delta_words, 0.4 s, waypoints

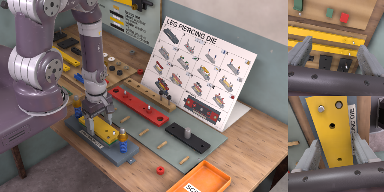R -159 884 980, 0 100 -1, -71 -1 -70, 67. L -517 772 1509, 0 100 0, -71 0 71, 94. Base. Camera 934, 0 61 79, 100 0 0

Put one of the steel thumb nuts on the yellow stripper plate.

R left 1 up 74 near 1 tipaway 0 L right 56 up 75 near 70 tipaway 0 B500500500
